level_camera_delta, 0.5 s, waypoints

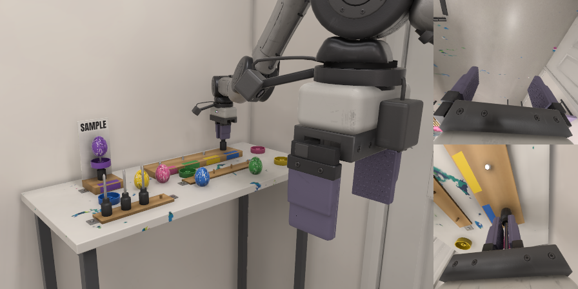R 22 318 1357, 0 100 0, -55 0 83, 13. L 114 135 322, -1 100 0, 73 1 69, 94. Base. Camera 396, 0 25 97, 100 0 0

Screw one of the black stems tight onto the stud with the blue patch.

R500500500500464500501 L500500500 B500500500
